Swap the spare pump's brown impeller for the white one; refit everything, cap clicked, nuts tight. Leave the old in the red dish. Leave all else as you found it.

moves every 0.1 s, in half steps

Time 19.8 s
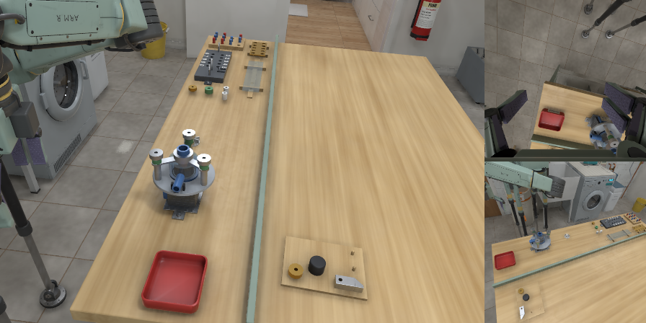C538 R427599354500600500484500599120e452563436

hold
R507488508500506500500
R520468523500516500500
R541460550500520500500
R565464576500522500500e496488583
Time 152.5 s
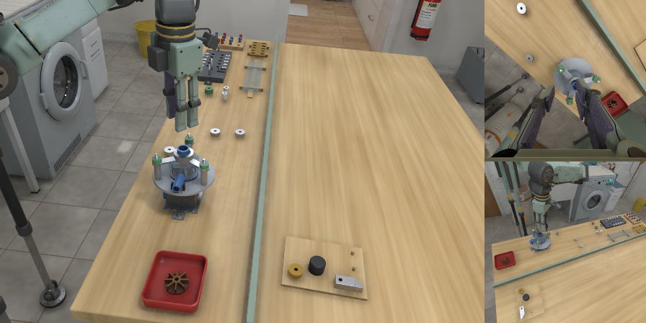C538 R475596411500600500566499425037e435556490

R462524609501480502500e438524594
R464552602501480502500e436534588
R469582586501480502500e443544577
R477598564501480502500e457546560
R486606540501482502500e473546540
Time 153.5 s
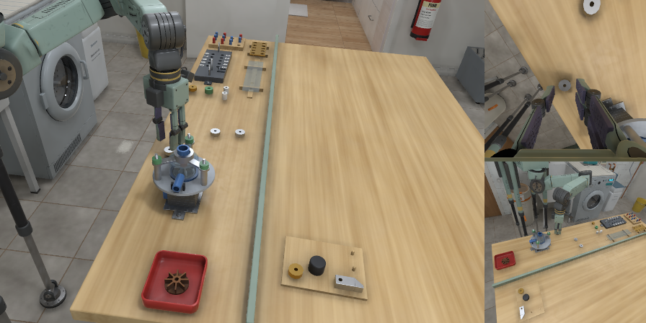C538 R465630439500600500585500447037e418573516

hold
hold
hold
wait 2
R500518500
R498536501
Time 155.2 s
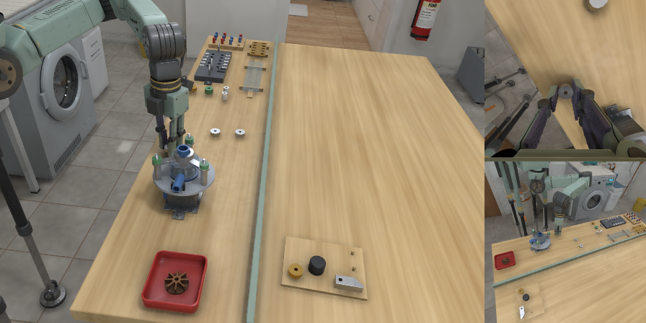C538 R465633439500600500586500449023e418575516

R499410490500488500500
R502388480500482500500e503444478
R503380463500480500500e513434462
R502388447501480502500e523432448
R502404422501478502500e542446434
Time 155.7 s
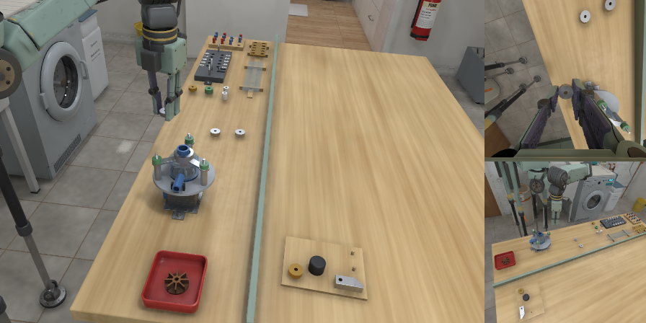C538 R465604430500600500594500465023e420559509

R503424400500478500500e563468421
R504452383500480500500e565472409
R505478379500480500500e555468404
R505512398499482498500e552496422
R503536419497484499500e553526443
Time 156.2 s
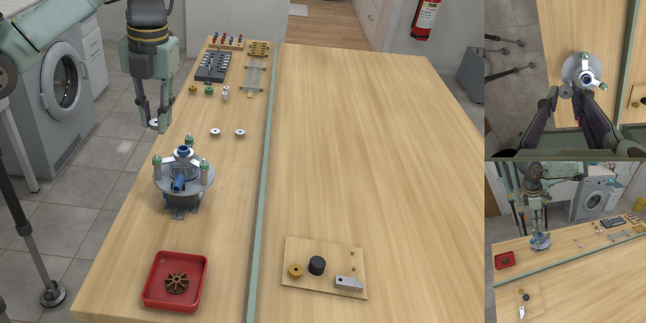C538 R466597401500600501598500482023e435552485

R504548453498488501500e535530472
R502544480500492500500e516520491
R501524496499496498500
R500510500
hold
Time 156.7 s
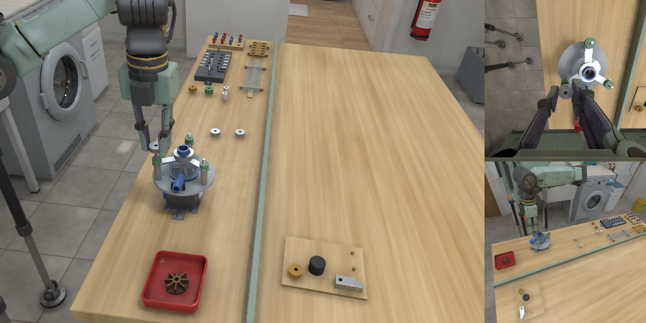C538 R466604396500600500599500488023e440557482

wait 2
R498502501
R498506501
R498510501
R500512500
R500512500
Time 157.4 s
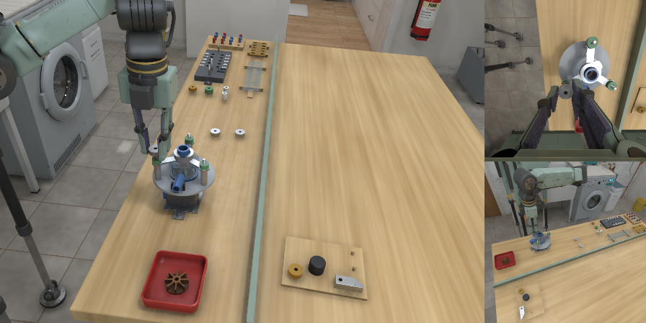C538 R466606396500600500599500487023e440557482

R500512500
R501508502
hold
hold
R500502500500548500500
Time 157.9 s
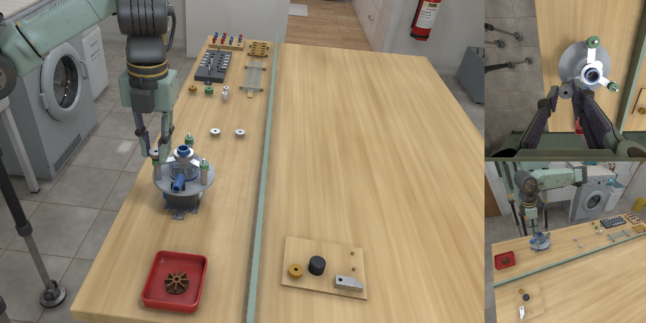C538 R466608396500600500599500483023e441558482

R500504500500596500500
R500504500500614500500e525550498
R500502500500618500500
R500502500500618500500e514532498
R500504500500618500500e506514498
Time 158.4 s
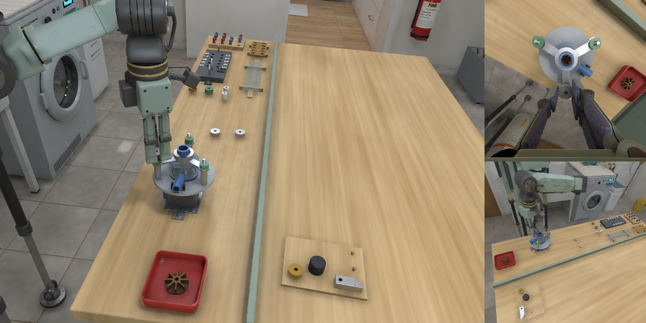C538 R466608396501600500532500405023e445568482

R499504498501616502500e500500500
R499504498501616502500e500500500
R497504499500616500500e500502500
R497502499500618500500e502504499
R497502499500616500500e502504499
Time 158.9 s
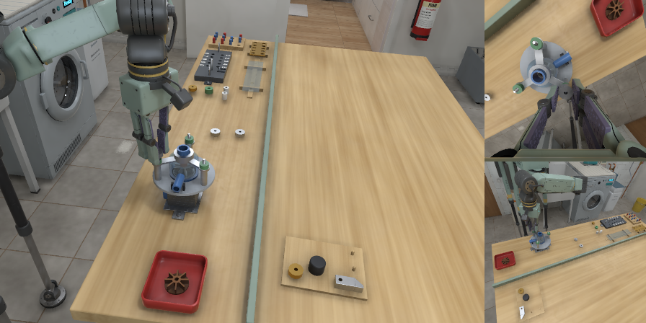C538 R466608396500600500432500427023e445568482

R497504499500618500500e500500500
R497504499501620502500e500498500
R497504499501618502500e500500500
R496504501500618500500e500502500
R496504501500616500500e500502500
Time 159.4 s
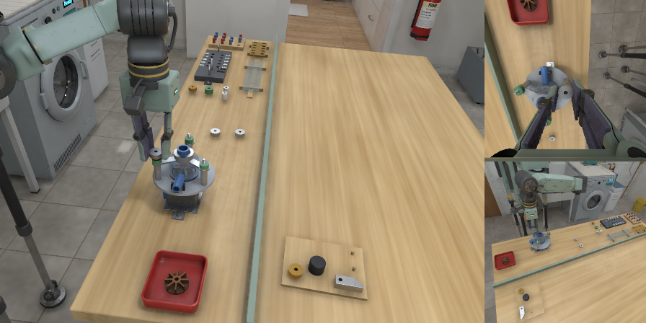C538 R466608396500600500404500527023e445568482

R496504501500618500500e500500500
R496502501500620500500e500500500
R496502501500620500500e500500500
R496504501500618500500e500502500
R498504501500616500500e500500500
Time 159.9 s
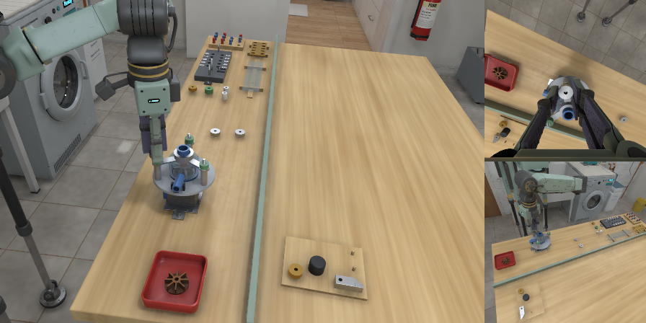C538 R466608396500600500480500598023e445568482

R499504503500618500500e500502500
R499502503500616500500e501502502
R499502503500618500500e501502502
R499502503500616500500
R499502503500608500500
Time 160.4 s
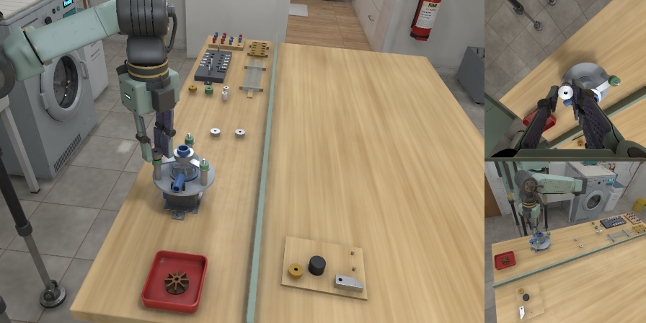C538 R466608396500600500577500564023e446570482

R499502503500568500500
R501502502500528500500
hold
hold
R501500502500500500510
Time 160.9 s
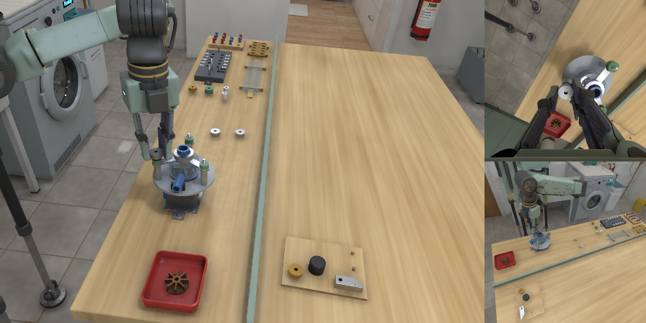C538 R466608396500600500589500546023e448573481

R501498502500492500509
R500498500500452500500
R500500500500408500500e484462507
R500500500500386500500
R500498500500382500500
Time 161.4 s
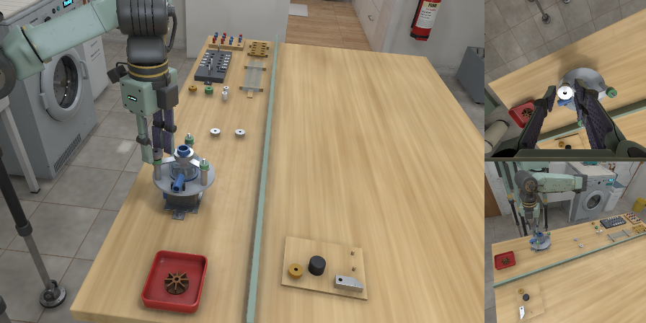C538 R466608396500600500540500592032e445566482

R500498500500384500500
R500500500500384500500e486474502
R500500500500386500500e492484501
R500500500500384500500e498496501
R500500500500384500500e498496501
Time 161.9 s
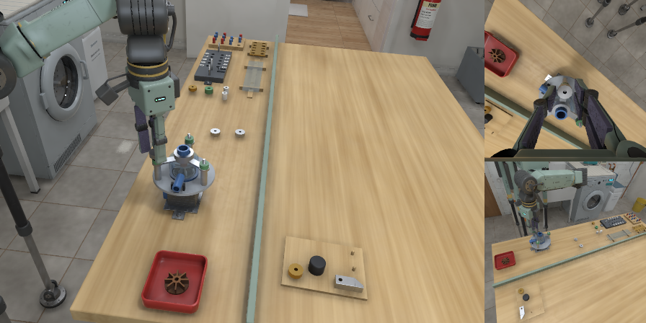C538 R466608396500600500438500578032e442560482

R500500500500382500500e503504501
R500500500500382500500e501502502
R499500498500382500500e501504502
R500500500500384500500e501504502
R500500500500384500500e501502502
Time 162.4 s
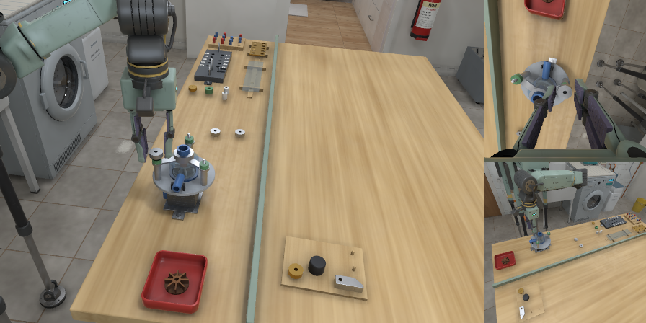C538 R466608396500600500402500480032e442560482

R500500500500384500500e498496501
R500500500500386500500e496494501
R500500500500384500500e501502502
R500500500500384500500e498498501
R500500500500386500500e502504499
